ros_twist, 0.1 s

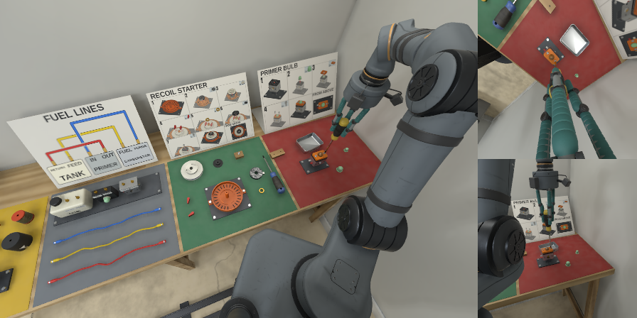R 568 2 242, 0 -1 -100, 78 63 0, 32. Camera 6 192 772, 51 18 -84, 33 -94 0

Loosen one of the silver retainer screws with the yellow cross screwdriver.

twist: {linear: {x: 0.006, y: 0.002, z: 0.009}, angular: {x: 0.00, y: 0.00, z: -1.61}}
gripper: {position: 0.015}
